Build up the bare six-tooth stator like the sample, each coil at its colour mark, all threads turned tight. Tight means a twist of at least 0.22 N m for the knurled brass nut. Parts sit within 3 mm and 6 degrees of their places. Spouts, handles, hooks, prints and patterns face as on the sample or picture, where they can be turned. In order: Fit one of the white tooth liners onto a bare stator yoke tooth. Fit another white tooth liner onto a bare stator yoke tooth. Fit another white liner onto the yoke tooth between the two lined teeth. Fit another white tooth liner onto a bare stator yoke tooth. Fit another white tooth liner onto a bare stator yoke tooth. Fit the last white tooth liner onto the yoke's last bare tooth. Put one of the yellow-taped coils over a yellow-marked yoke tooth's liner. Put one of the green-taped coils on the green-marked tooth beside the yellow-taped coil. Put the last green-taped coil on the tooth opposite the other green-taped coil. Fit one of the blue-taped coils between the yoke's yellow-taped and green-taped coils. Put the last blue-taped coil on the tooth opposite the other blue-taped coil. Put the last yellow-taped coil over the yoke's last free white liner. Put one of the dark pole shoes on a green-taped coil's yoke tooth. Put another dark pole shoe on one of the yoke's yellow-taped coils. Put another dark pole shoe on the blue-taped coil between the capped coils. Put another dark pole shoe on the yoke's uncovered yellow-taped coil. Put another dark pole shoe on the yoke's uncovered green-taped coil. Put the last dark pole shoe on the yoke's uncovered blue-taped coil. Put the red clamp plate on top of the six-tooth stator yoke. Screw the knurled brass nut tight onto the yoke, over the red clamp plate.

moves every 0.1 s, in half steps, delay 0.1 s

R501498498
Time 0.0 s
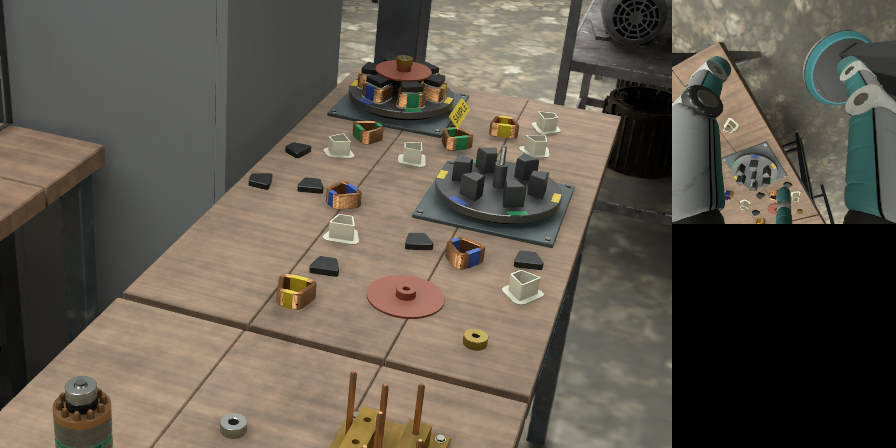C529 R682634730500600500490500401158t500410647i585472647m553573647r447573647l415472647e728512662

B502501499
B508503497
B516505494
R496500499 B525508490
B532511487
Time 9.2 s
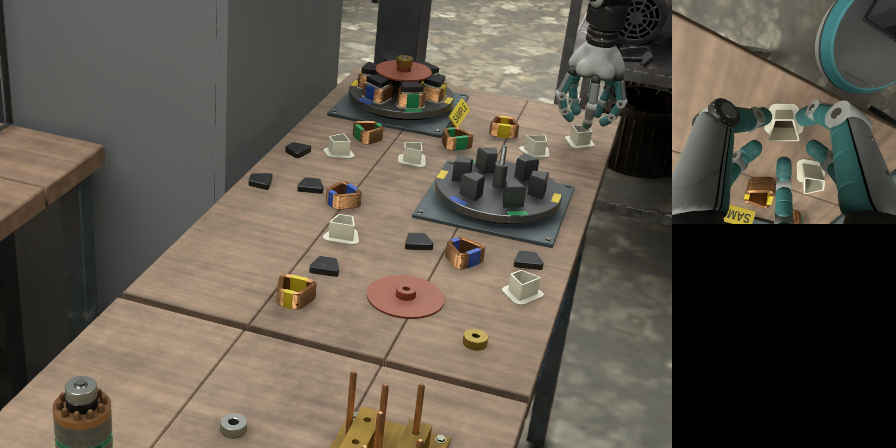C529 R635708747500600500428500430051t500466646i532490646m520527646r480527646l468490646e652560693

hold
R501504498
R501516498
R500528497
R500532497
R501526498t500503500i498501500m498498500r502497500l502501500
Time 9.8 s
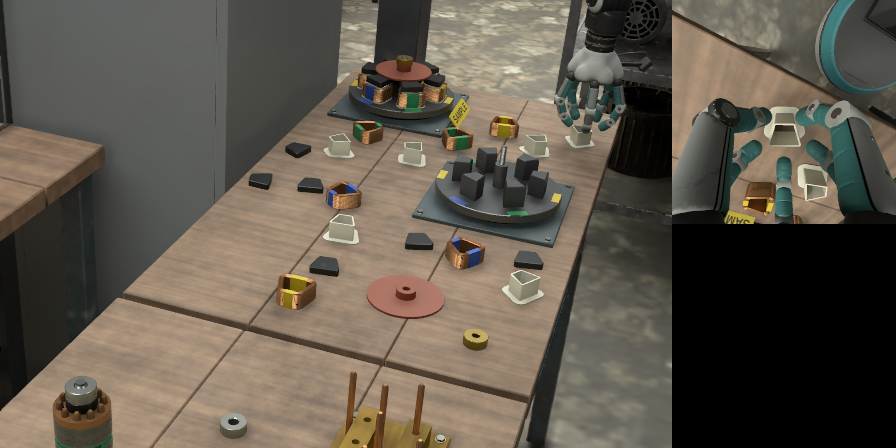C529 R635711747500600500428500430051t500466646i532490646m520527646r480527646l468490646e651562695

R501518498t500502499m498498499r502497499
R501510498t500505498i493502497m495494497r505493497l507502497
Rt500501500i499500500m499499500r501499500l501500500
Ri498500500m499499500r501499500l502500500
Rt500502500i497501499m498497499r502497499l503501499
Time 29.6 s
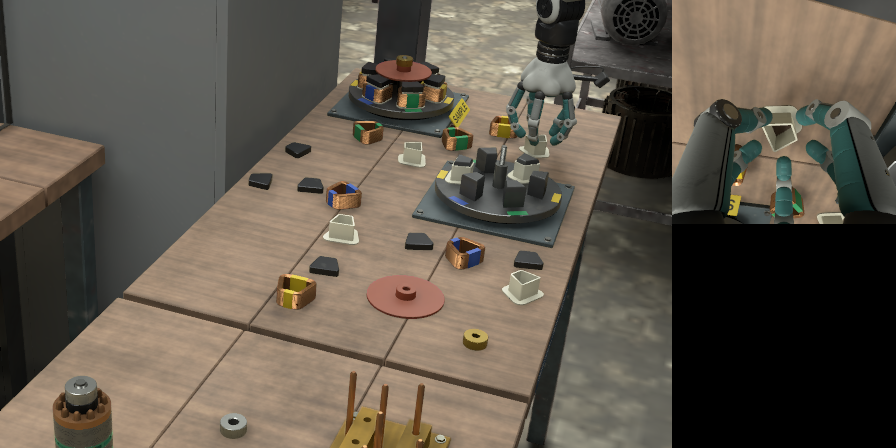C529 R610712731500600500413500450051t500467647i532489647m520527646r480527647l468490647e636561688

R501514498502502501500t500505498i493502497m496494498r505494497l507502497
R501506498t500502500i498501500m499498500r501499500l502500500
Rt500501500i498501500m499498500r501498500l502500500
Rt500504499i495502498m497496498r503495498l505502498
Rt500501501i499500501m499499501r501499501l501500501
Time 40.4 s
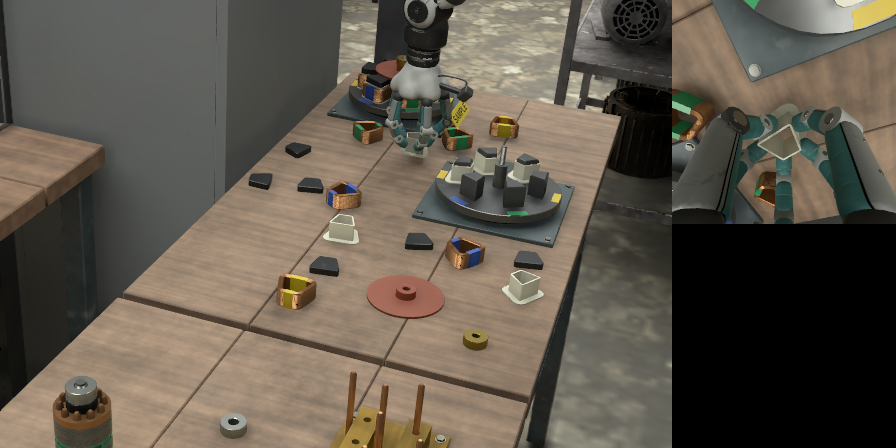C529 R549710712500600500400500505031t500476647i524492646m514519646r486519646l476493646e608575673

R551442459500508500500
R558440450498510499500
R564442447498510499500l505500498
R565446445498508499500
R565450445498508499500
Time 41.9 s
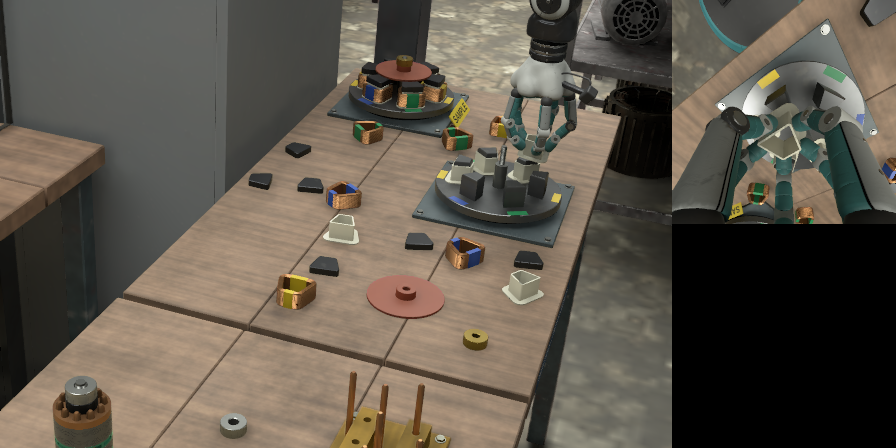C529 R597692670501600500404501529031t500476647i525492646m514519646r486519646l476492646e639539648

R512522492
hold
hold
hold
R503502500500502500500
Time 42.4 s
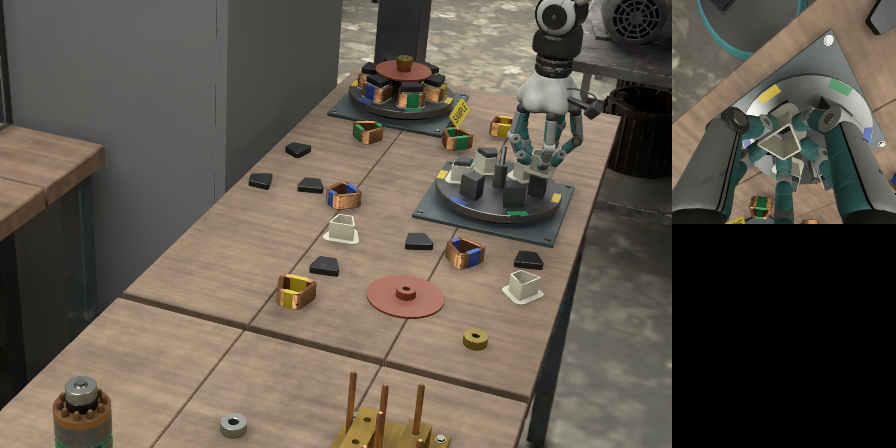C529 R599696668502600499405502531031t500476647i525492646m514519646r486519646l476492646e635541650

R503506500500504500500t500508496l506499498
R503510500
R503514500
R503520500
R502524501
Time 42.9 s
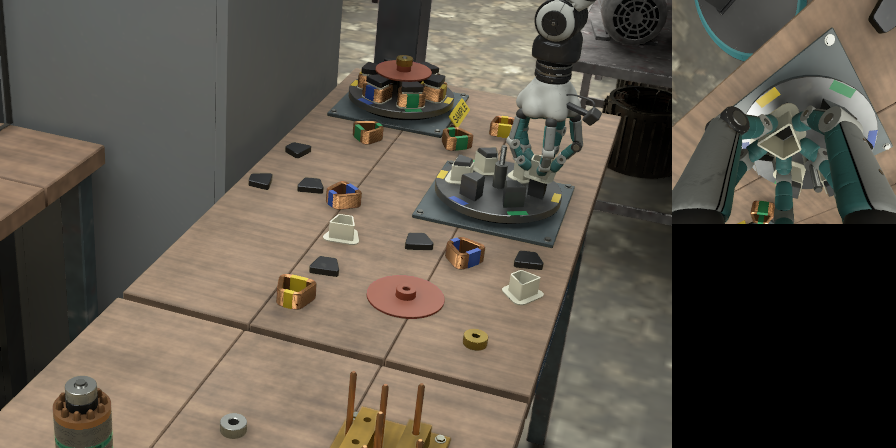C529 R599699668502600499405502533031t500476647i525492646m514519646r486519646l476492646e633542651

R502526501
R502528501
R503526500
R503524500
R503518500
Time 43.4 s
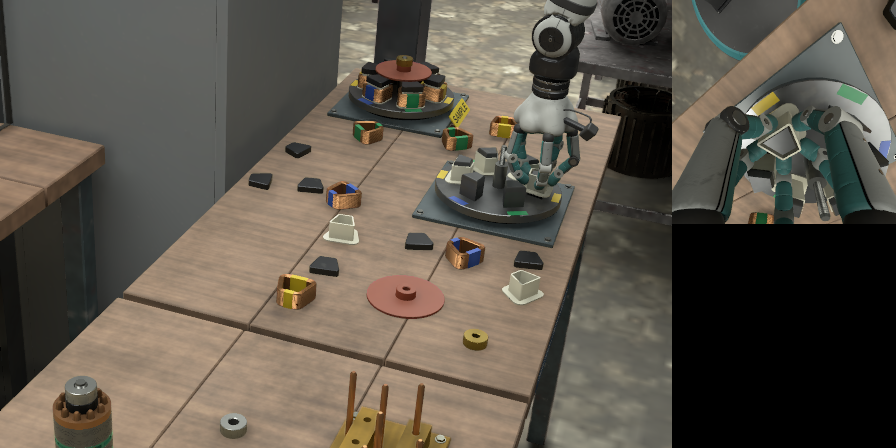C529 R599706668502600499405502533031t500476646i524492646m514519646r486519646l476492646e627546654

R502512501
hold
R503504500
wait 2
R502500501t500504498i497500499m498498499r503497498l503500499
Rt500500501i499500500m500499500r500499500l501500500
R503500500t500499500i501500500m500501500r500501500l499500500
Rm500501500r499501500
Rt500499499i501500500m501501500l499499500
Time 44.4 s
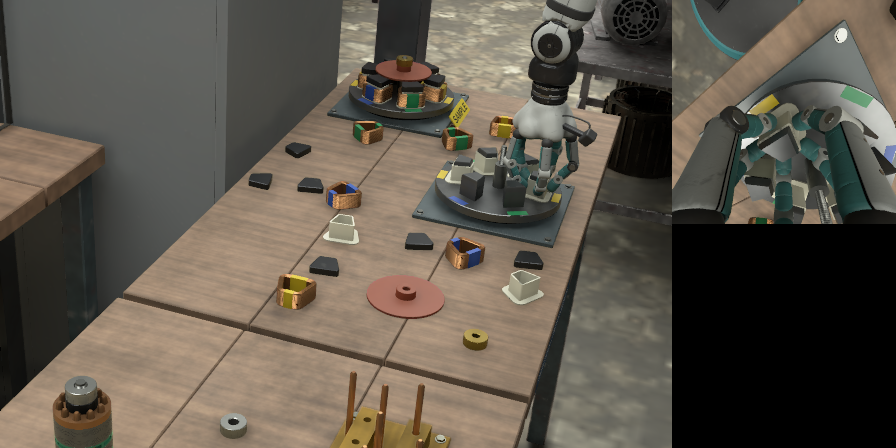C529 R599708668502600499405502533034t500474647i526492646m515520646r485520646l475492646e625548655

R503496500i501499500m501501500r499501500l499499500
R503478500t500495500i505498500m503504500r497504500l495498500
R503458500t500493500i507497500m504506500r495507500l492497500
R503442500i506498500m504506500
R501436498i503499500l496499501
R499440489500494500500l500500501
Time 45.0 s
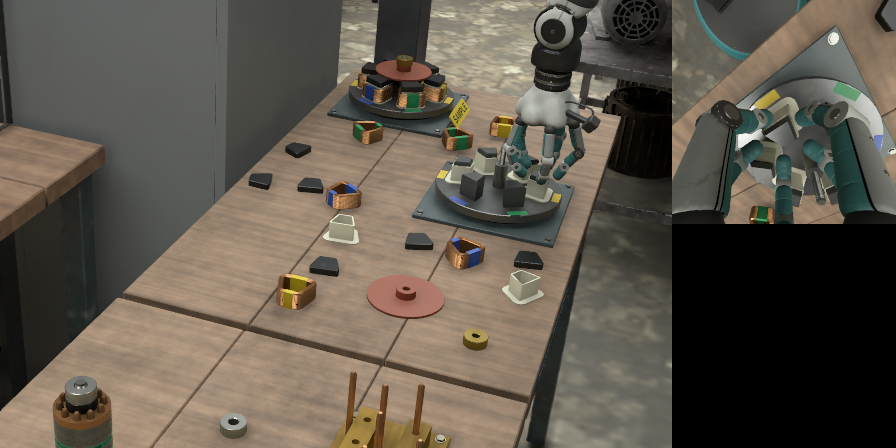C529 R599700668502600499405502533047t500467647i532489646m518525646r481525646l468489646e632543651

R496448473500486500500
R492462448500480500500
R486478425500476500500
R483496409499474502500
R482508404499474502500
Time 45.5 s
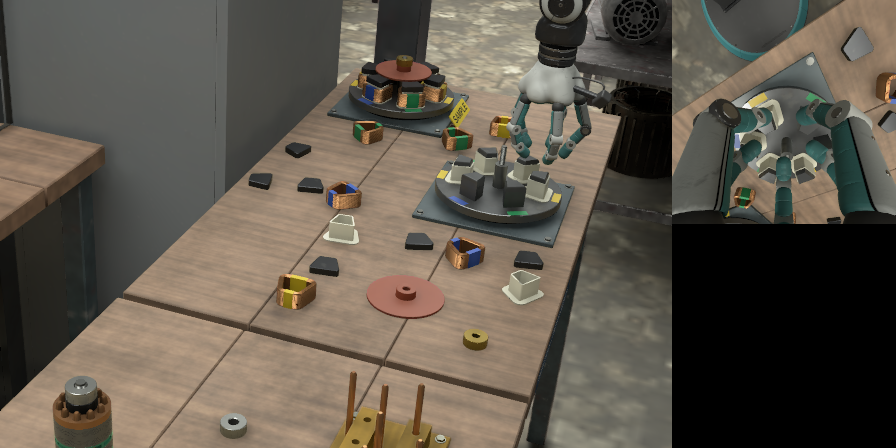C529 R597688657502600500402502519051t500466646i533489646m520527646r480527646l468489647e643537641

R482518404499474502500
R482526404499474502500
R480534404499476502500
R481538402497476500500
R482542404497476500500
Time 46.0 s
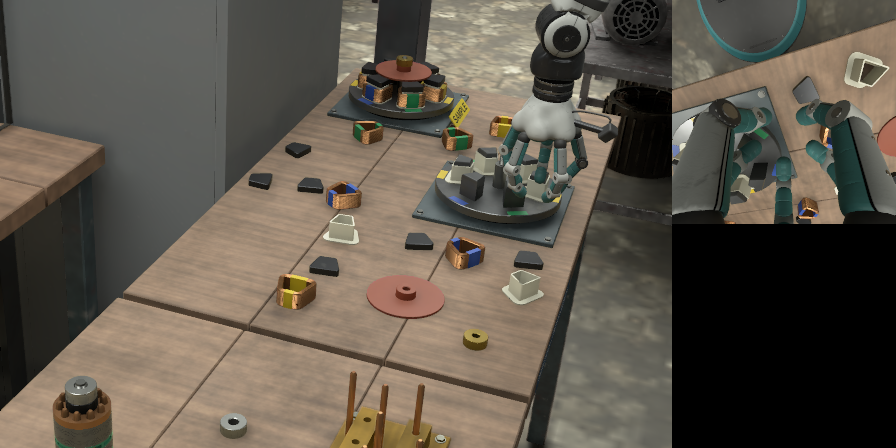C529 R591694630501600501400501495051t500466646i533489646m520527646r480527646l468489647e635539630

R482542404499474502500
R481540408497474503500
R485536416496476502500
R488530440497480500500
R494524464499484502500
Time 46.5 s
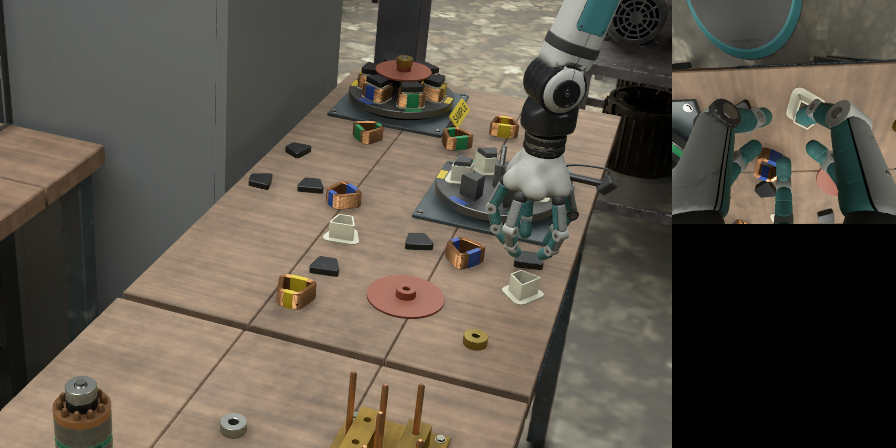C529 R586705604500600501404500471051t500466646i533489646m520527646r480527646l468489647e623547616

R500512484499490502500
hold
R502498501
hold
R502502501
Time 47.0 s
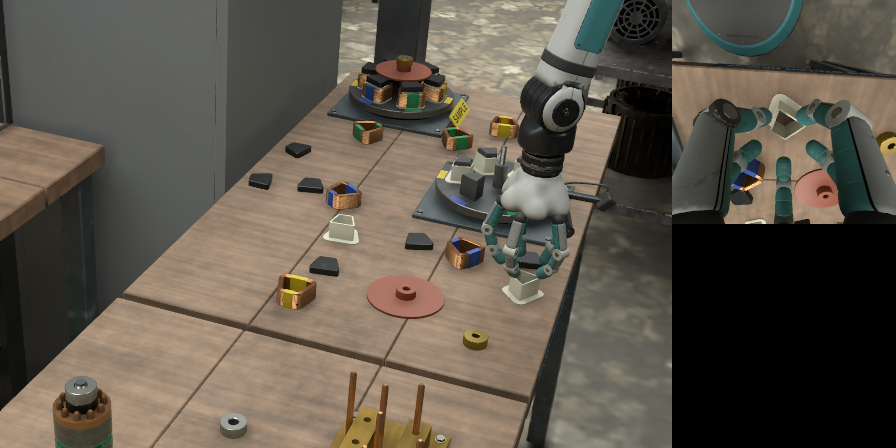C529 R585708599500600500407500464051t500466646i533489646m520527646r480527646l468489647e620550612

R502512501
R502522501
R502528501
R503528503t500502500i499501500m500499500r501499500l502501500
R503522503t500501500m500500501r501500500
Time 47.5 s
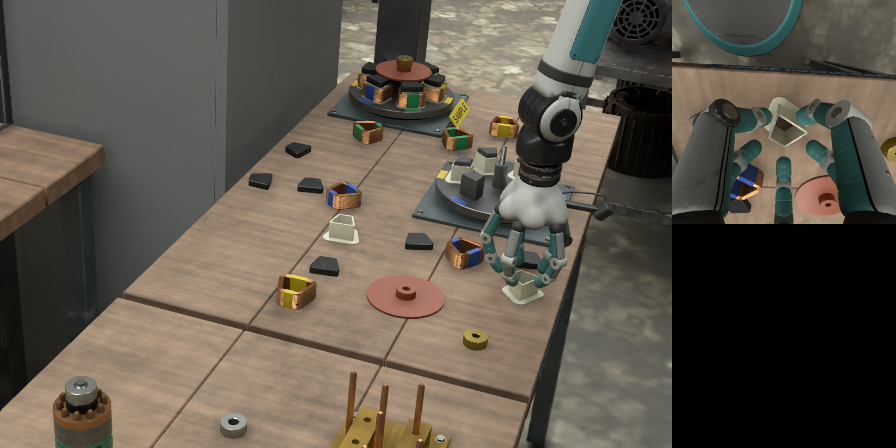C529 R585713599500600500407500464051t500466646i533489646m520527646r480527646l468489647e616553611

R502514501t500504499i495502499m497496499r504496499l506502498
R502506501t500501500i499500500m499500500r501499500l502501500
Rm499499500l501500500
Rt500503499i496501499m497496499r502497499l504501499
Rt500501500i500500501m500499500r500499500l501500500
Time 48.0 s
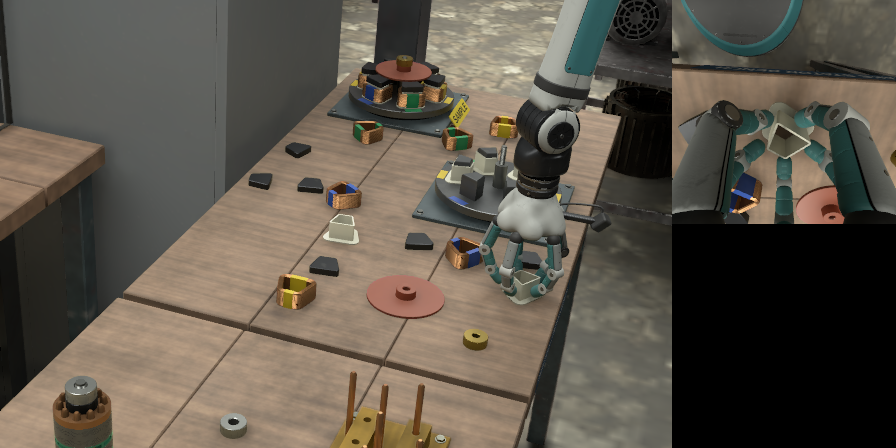C529 R585716600500600500407500464046t500469646i530490646m518526646r482525646l471491646e613556610

R502498501500498500500t500504500i497501500m498497500r502497500l504501500
Rt500503501i497501501m498497501r502497501l503501501
Rt500504500i496501500
Rt500504500i496501500m497496500r503496500l504502500
Rt500505500i495502500m497495500r503496500l505502500
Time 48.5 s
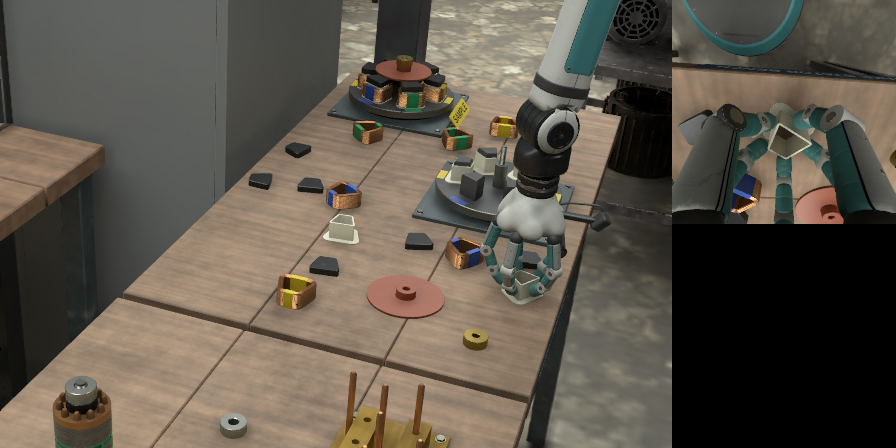C529 R585716600500600500407500463037t500473646i527491647m516522647r484522647l475492647e613556610

Rt500499500i495502500m500499500r503496500l505502500
Ri500500499r501498500l501500500
Rt500505498i495502497m496494497r503496498l505501497
Rt500509497i490503495m493490495r506492495l510503495
R504490501m493490495
R504476501i489503495
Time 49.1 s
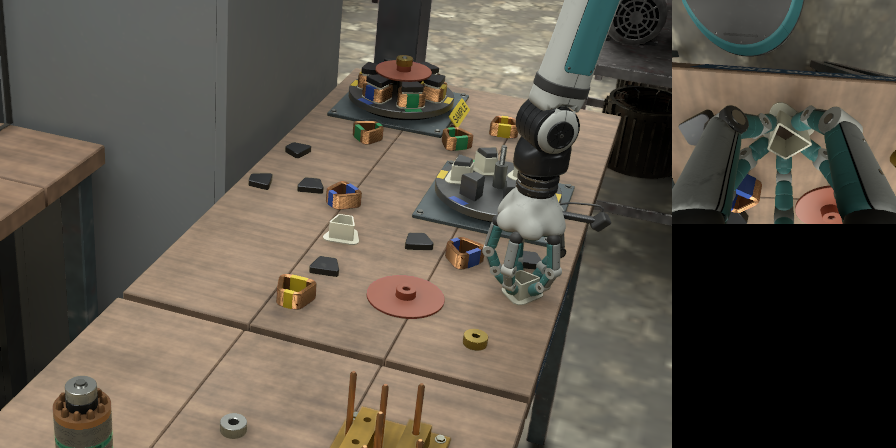C529 R585716600500600500407500463032t500475647i525492647m514521647r487518647l479493647e613556610

R503464508500504500500
R503456521500508500500
R503452542500514500500i490503496
R504452566500518500500
R505456586498520499500
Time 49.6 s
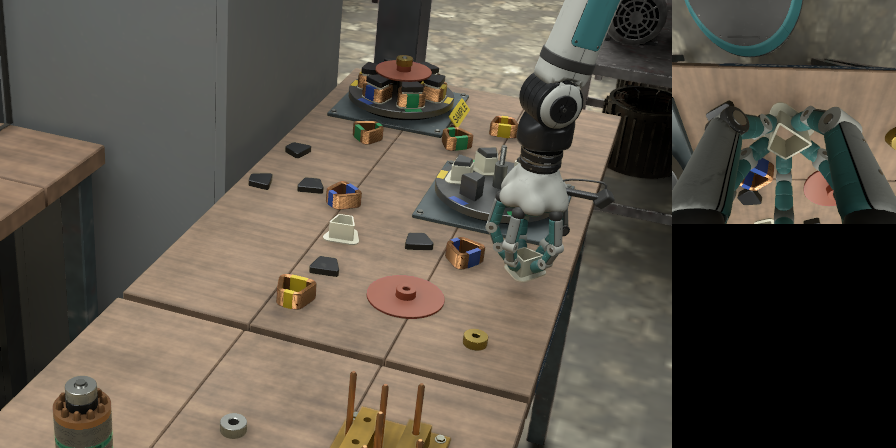C529 R585707604500600500405500469031t500475647i525492647m514520647r487518646l479493646e621549615

R506458597498520499500
R505462599500520500500
R505468599502520501500
R505474599502520501500
R507480600501520498500
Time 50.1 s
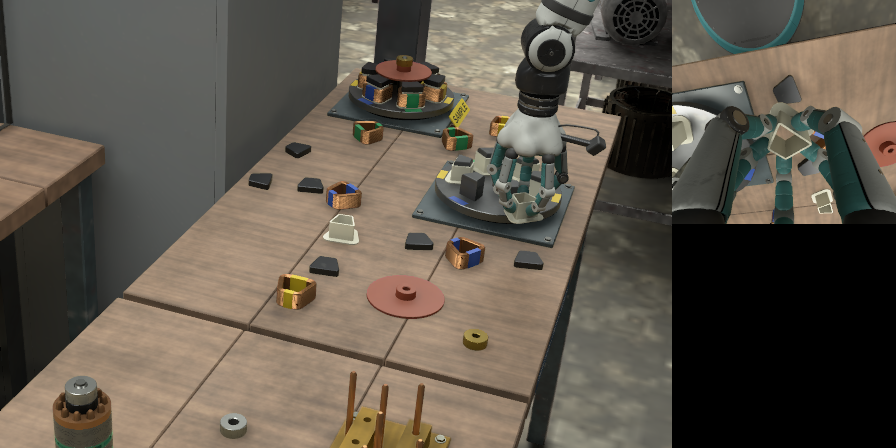C529 R586696630500600499401499487031t500475647i525492647m514520647r487518646l479493646e630541631

R506488597501520498500
R505496593500520500500i489504495m495490495r505494496l508503496
R503506576500518500500
R504516551501514498500
R504516527503510500500
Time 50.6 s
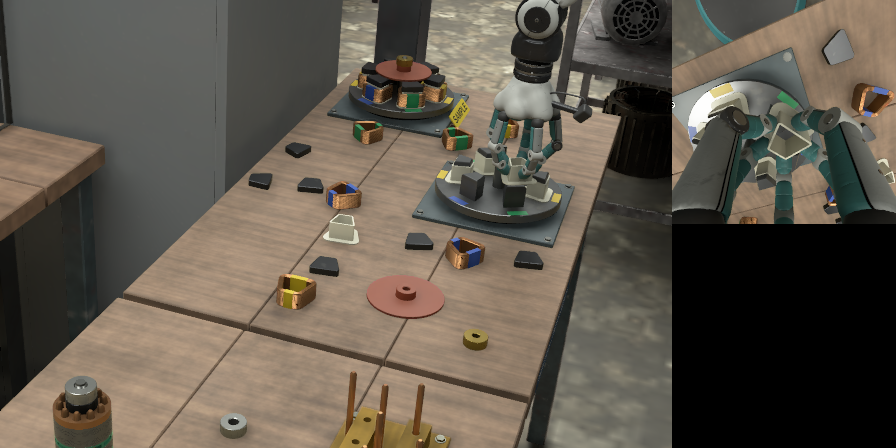C529 R587694655500600498400500506031t500475647i525492647m514520647r487518646l479493646e632541643

R501506511
hold
R503498500500500500500
hold
hold
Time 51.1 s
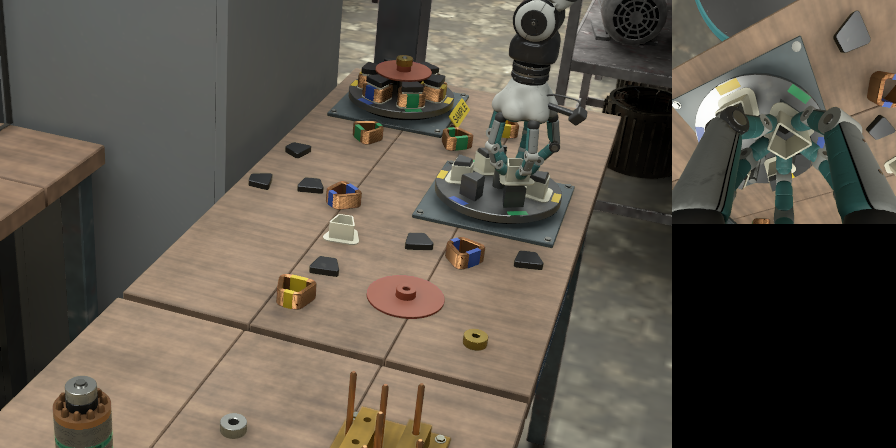C529 R587696658500600499401500510031t500475647i525492647m514520647r487518646l479493646e631542645

R502502501501498498500
R502506501
R502512501500498500500
R503516500
R504520501
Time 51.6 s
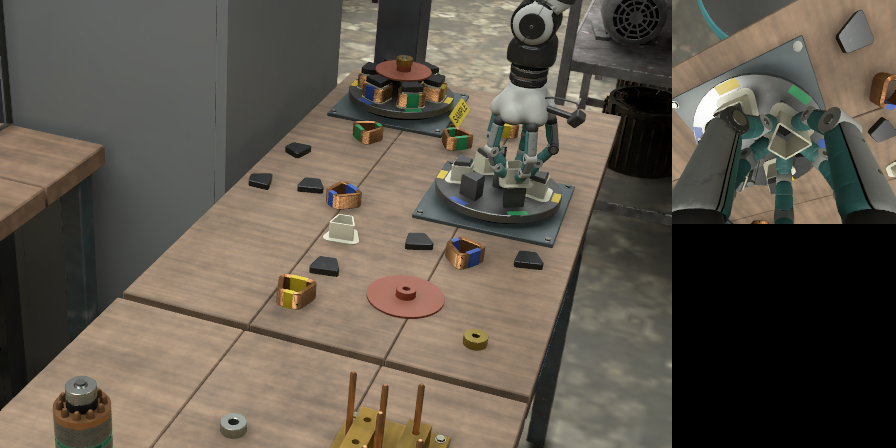C529 R587698658501600499400501509031t500475647i525492647m514520647r487518646l479493646e629543645

R502522501500500500500
R502526501
R503528500t500508496m496490495r504495497
R503528500
R502524501
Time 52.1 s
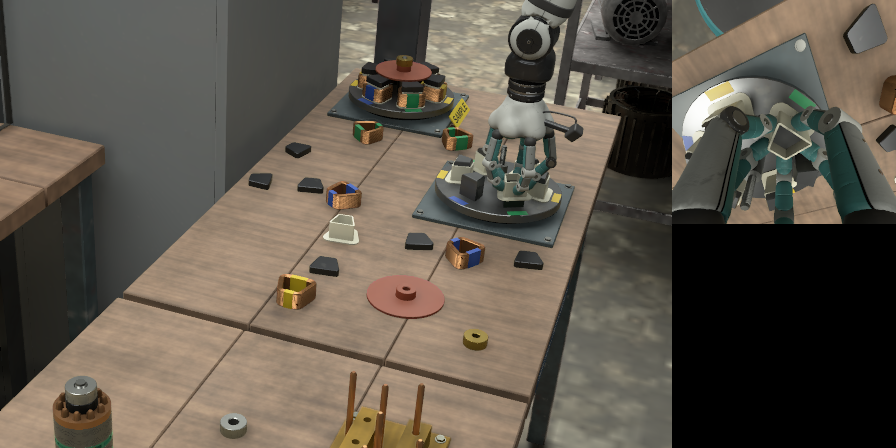C529 R587704658501600499400501509031t500476646i525492647m514520647r487518646l479493646e623547647

R502518501
R503512500
hold
hold
hold
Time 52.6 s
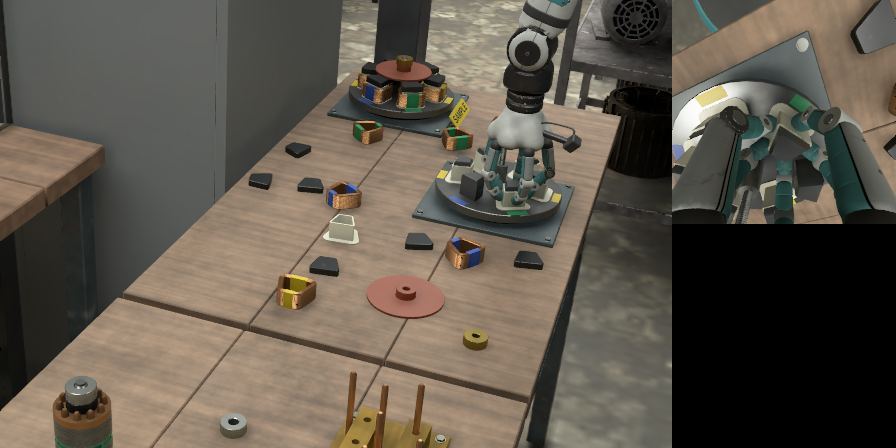C529 R587708658501600499400501509032t500475646i525492647m514521647r487518646l479493647e620550648

Rt500504499i495502498m498495498r502497499l504501499
R502500501t500499500i499500500m500499500r500499500l501500500
Ri501500500m500501500r500501500l499500500
Rm500501500r500501500
R503500500t500500499i501500500m501501500r499501500l499500500
R503496500t500499500r499501500l499499500
R503478500t500495500i505498500m504504500r497504500l495498500
R503456500t500491500i507498500m505505500r495507500l490496500
R503440500t500493500i505498500r495507500l491497500
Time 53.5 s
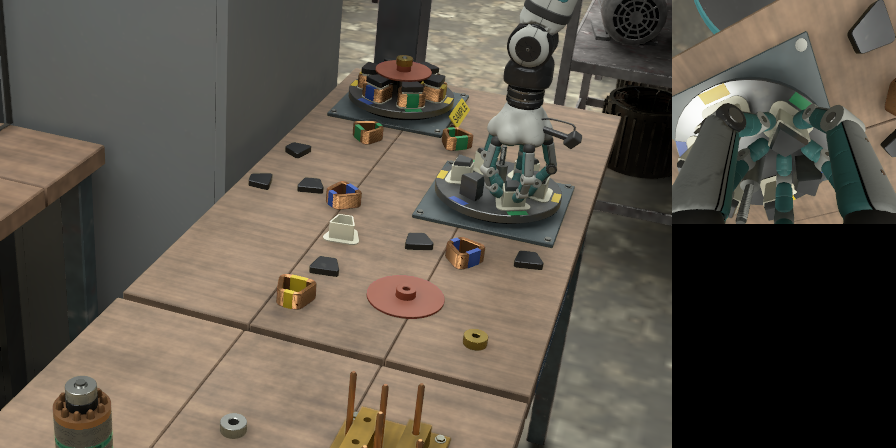C529 R587705658501600499400501509040t500471646i529491647m517524647r485521646l475492647e621549647

R500434500t500497500
R491436498500502500500
R478444495500506500500
R456458486500510500500
R434472478500512500500
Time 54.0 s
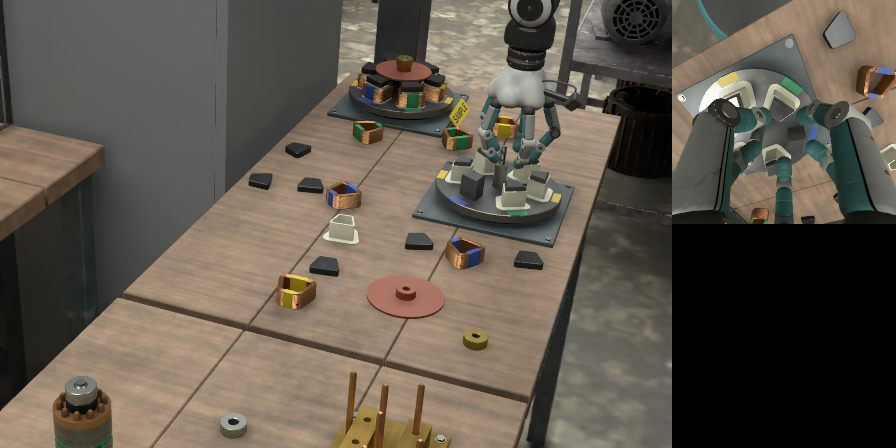C529 R583689657501600499401501512051t500466646i532490647m520527647r480527646l468490647e634540642

R421486475500514500500
R417498474500514500500
R417510474500512500500
R417518474499512502500
R417526474499514502500
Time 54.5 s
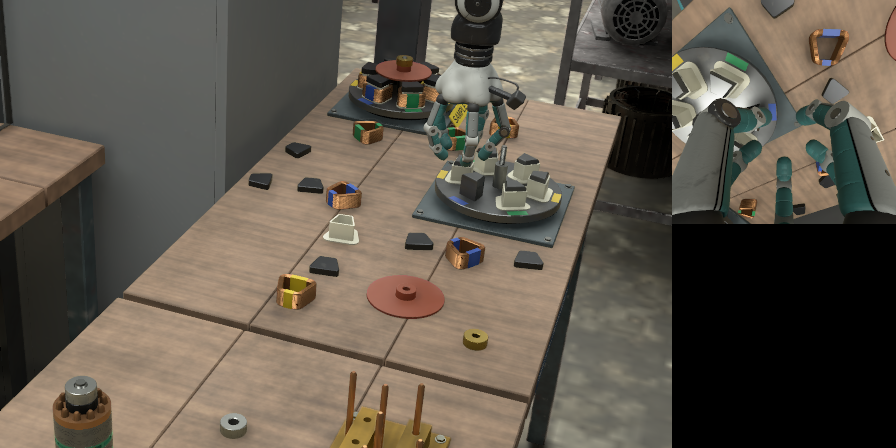C529 R561688649501600500403501524051t500466646i532490647m520527647r480527646l468490647e625545639

R418530472500514503500
R418534472500512503500
R420538474500512503500
R419540475500512503500
R417538474499512502500
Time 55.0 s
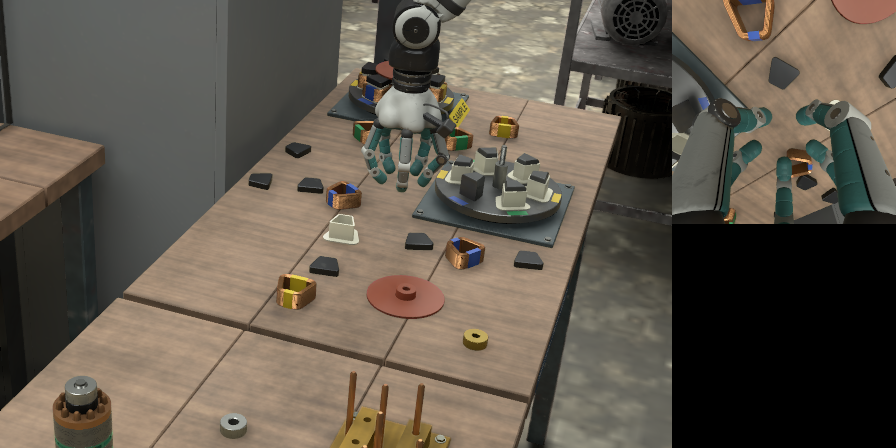C529 R537698642501600500407501536051t500466646i532490647m520527647r480527646l468490647e608559637

R421534475499512502500
R430532477500512503500
R451526484500512503500
R471518491500508503500
R487508497500504503500
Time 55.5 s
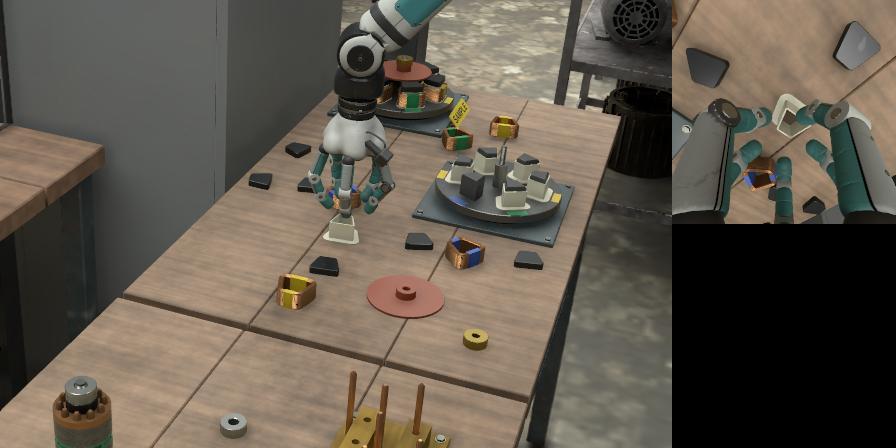C529 R519707636500600500412500547051t500466646i532490647m520527647r480527646l468490647e595575634

hold
R503498503500500500500
hold
hold
R503510500
R503522500
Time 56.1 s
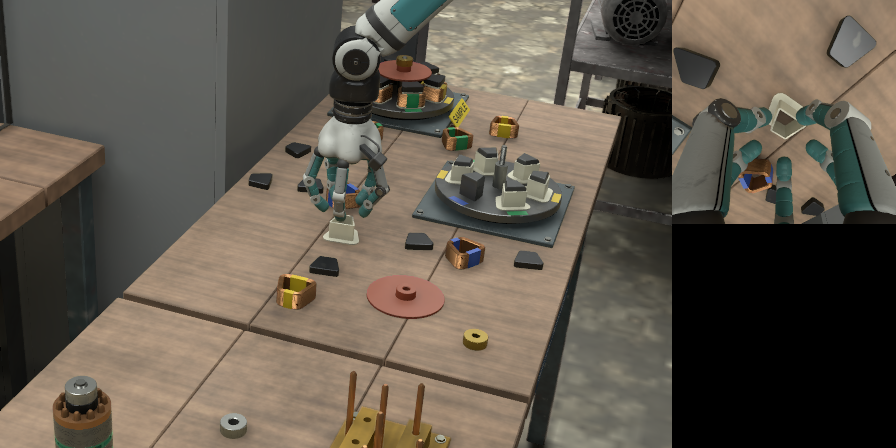C529 R517708635500600500412500548051t500466646i532490647m520527647r480527646l468490647e594577633

R502528501
R502528501t500501500i498501500m498498500r500499500l502500500
R504524501i498501499m499498499
R502514501t500504499i493502498m496494498r503495499l506502498
Rt500501500i498500500m499499500r501500500l501501500
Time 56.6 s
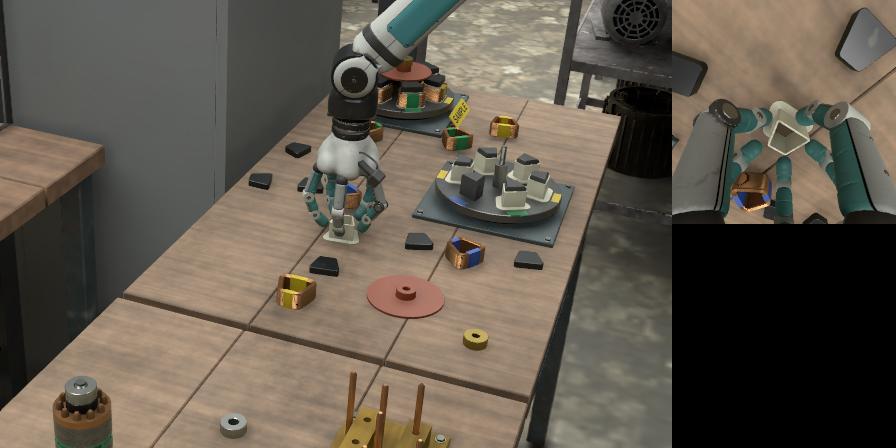C529 R517715635500600500412500548049t500467646i531490647m519526647r480527646l469490647e591582633

Rr501500500l501501500
Rt500503500i496501499m497497499r503497499l505502499
R504498501t500500501i499500500m500499500r500500501l500500501
Rt500503500i496501500m498497500r501497500l503501500
Rt500504501i497501501m498497501r501497501l503501501
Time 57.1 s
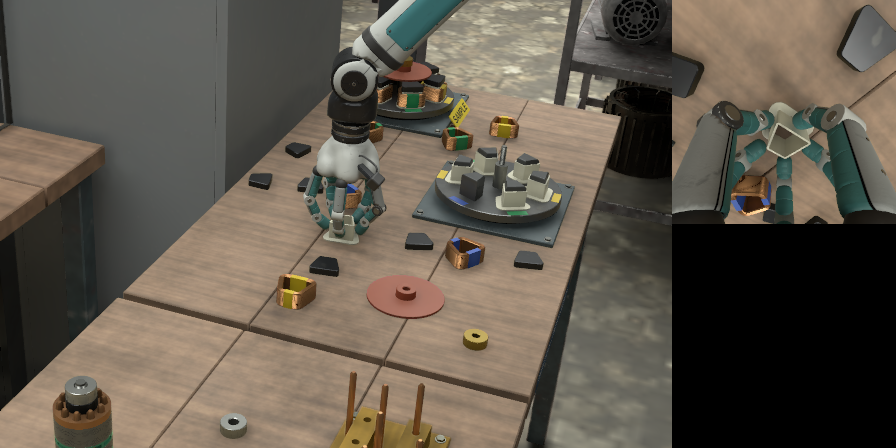C529 R517716635500600500412500548042t500470646i527491646m516522646r483524646l473492646e591583633

Rt500505500r502496500l504501500
Rt500505500i496502500m497496500r503497500l505501500
Rt500500499i495502500m500500499r503496500l505501500
R502498501i499500499r503497500l502501500
Ri500500499r501498500l500500499
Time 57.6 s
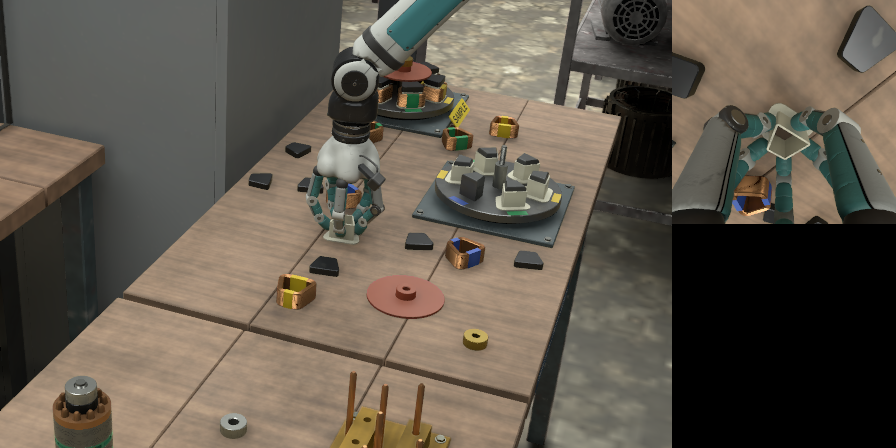C529 R517716635500600500412500548035t500473647i524492647m515521647r485520647l477492647e591582633

Rt500505499i494502497m496494498r502497498l505502497
Rt500509497i488504495m493490496r505493495l510503495
hold
R502496501l510503496
R502484501m495491496
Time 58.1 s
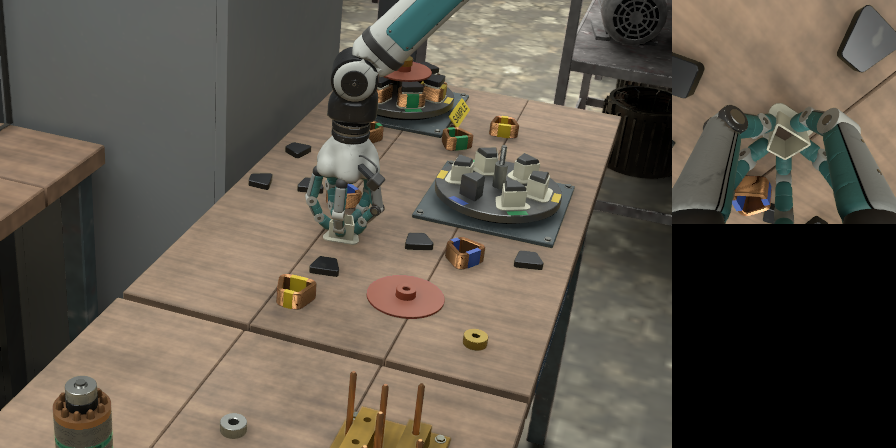C529 R517716635500600500412500548032t500475646i523492647m513520646r486519646l478493646e591583633

R506468502500502500500r505494497
R516458506500508500500t500505498i492502496m497493497r503496498l506502497
R530452515499514502500
R553450527499522502500
R575452538498526499500
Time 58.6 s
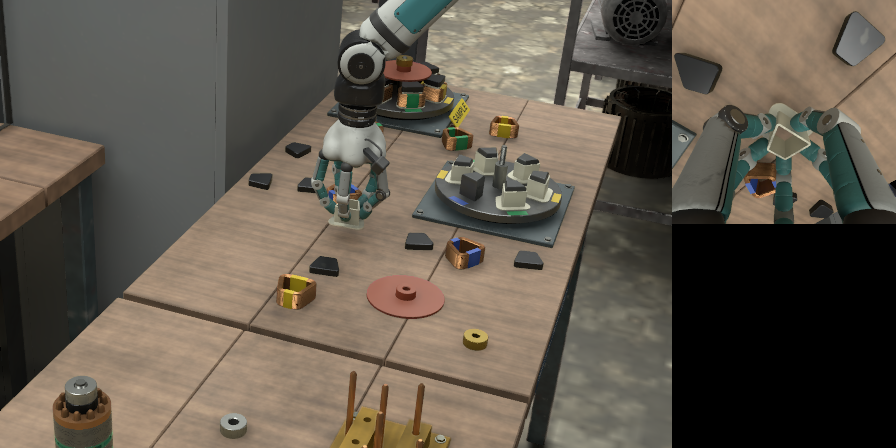C529 R520708637499600500415499553033t500474646i524492647m514520646r486519646l478493646e595575634

R589456544498526499500
R592460547500526500500
R593464548500528500500t500506498i491503497m496492497r504496498l507503497
R593470548500528500500i490503496m495491496r504495498l508503497
R593476548498526499500t500507497i489504495r505494497
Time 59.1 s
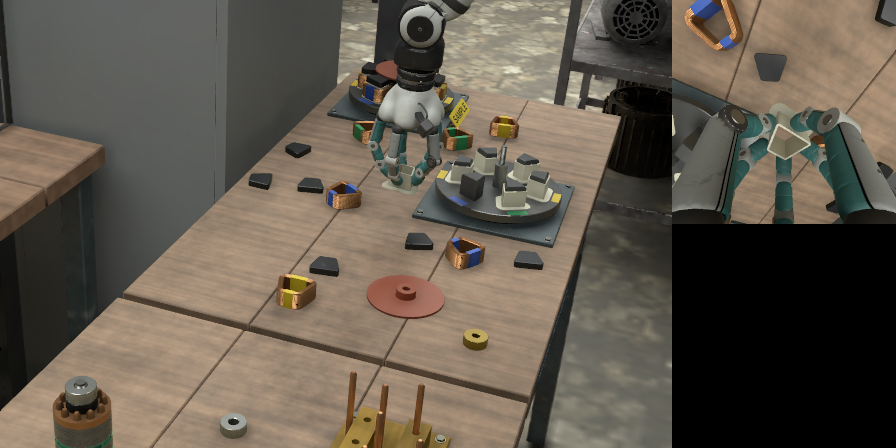C529 R543697648499600499431499572033t500474646i524492647m514520646r486519646l478493646e610557640

R594482546498526499500m495490495l509503496
R590492545500528500500
R581500540500526500500
R559510529498522499500
R537518518500518497500
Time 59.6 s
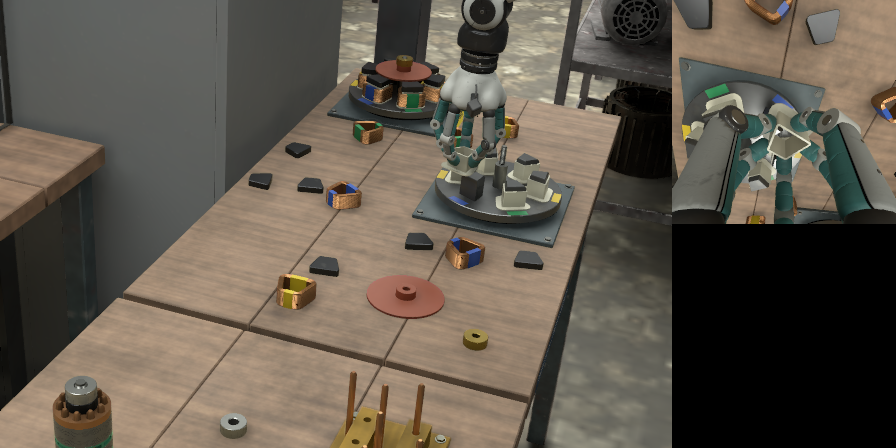C529 R568694660498600499452500588032t500475646i524493647m514520646r486519646l478493646e624546645

R519514508501510498500
hold
hold
R501502498
R500506500501500498500
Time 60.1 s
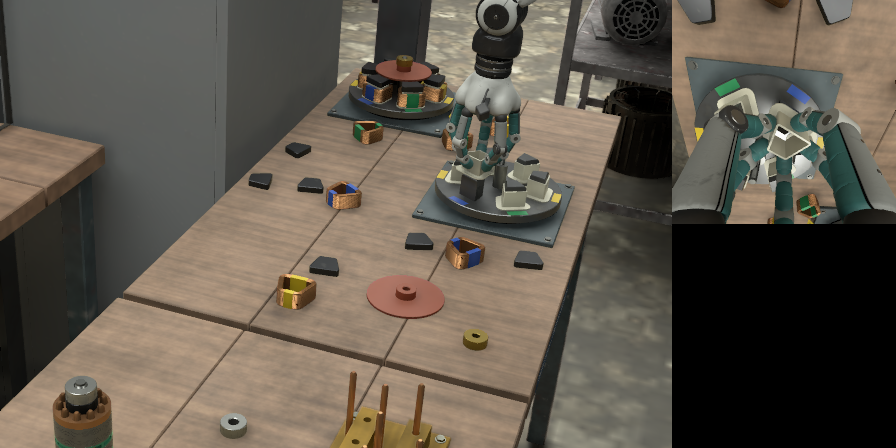C529 R572696663498600499460500591032t500475646i524493647m514520646r486519646l478493646e624547647

R500510500
R502514501
R502518501
R502522501
R503526500
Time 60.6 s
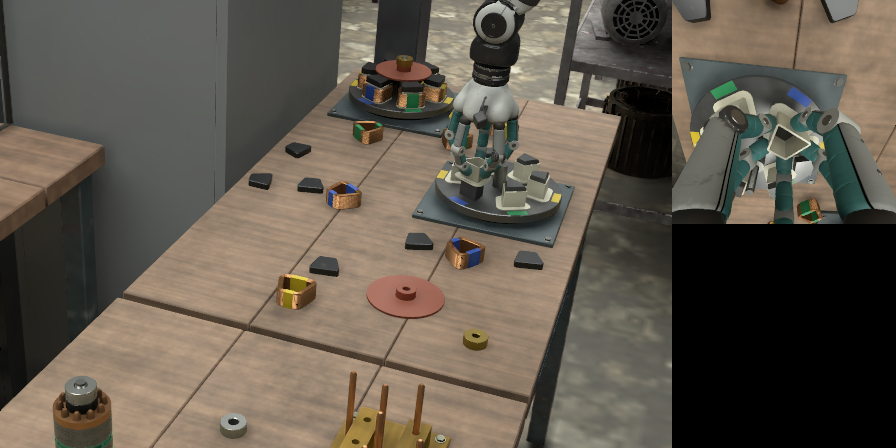C529 R572700663499600500460500591032t500475646i523493647m514520646r486519646l478493646e620550648

R503530500
R503526500
R503522500
R503516500
R502512501
